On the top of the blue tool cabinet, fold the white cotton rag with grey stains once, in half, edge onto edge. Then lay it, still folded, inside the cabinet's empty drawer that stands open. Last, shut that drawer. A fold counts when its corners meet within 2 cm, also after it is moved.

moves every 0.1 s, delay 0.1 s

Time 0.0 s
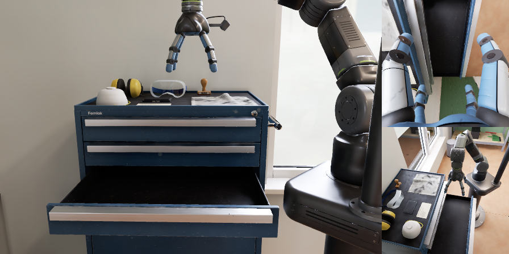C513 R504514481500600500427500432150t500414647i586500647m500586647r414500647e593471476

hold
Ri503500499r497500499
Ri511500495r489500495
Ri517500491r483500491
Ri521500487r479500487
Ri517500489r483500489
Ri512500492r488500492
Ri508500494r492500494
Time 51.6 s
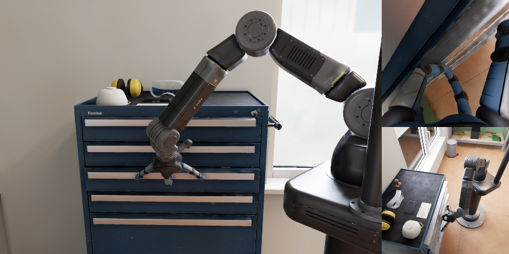C513 R485610501503580561496561421000t500495644i610500633m500506646r392500635e546493458

R500500506i495500504
R500500506i498500501
R500500507500501500500t500502499i503500498m500495497r498500498
R500500507t500507497i503500498m500488493r498500499
R501500508t500501500i499500500m500495497r504500503
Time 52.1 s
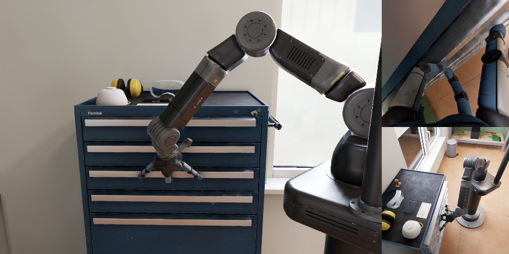C513 R485610504503580560497561420000t500493644i603500639m500506646r396500638e546493459

R501500509t500499501i499500501m500496498r505500504
R501500510t500496501i501500500m500497498r502500501
R501500512t500499500i500500499m500491495r496500497
R501500513t500503497i501500499m500484490r496500497
R500500499i499500501m500482489r502500501
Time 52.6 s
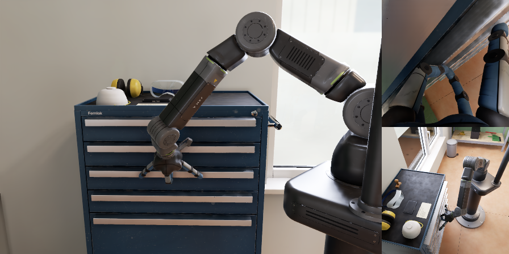C513 R485609505503580560496560420000t500498641i605500638m500509646r398500639e546494460

R500501498i501500500r505500503
Rt500500499i501500500m500483489r506500504
Ri499500500m500485490r506500504
Rt500502497m500486490r506500503
Ri497500502r503500502
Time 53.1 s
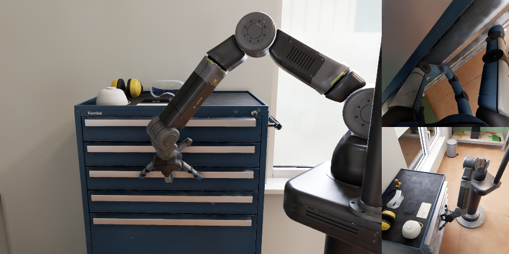C513 R485610505503579561496561421000t500496641i601500640m500507645r401500641e546494459

Rt500497500i493500504m500494496r505500502
R501499500t500494502i494500504m500500499r505500502
R501498497t500482505i501500499m500513503r498500499
R501496491t500468506i513500491m500534505r486500492
R500494483500500500500t500461505i514500490m500541503r482500488
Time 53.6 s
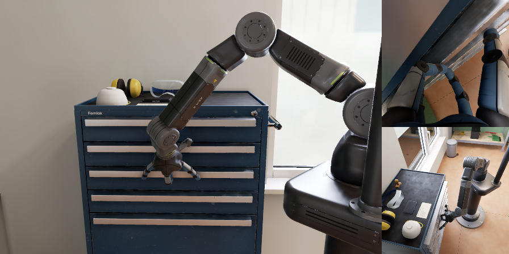C513 R485610504503580560496561421000t500494640i596500643m500507645r408500645e546493459

R500489475t500460504i512500492m500534500r486500490
R499482467500500500500t500464503i510500492m500519498
R499476460m500507499r494500495
R498468454t500498500
R499460455t500507501m500499500
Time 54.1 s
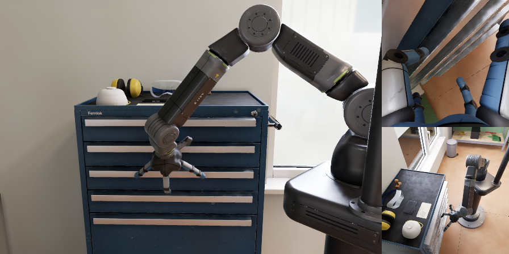C513 R484604493503580560496560420090t500444646i613500631m500550647r391500634e547489454

R498453457t500508501r496500496
R498451460
R499453465t500502500m500499499
R499459471m500499499r498500498
R499469478t500501500
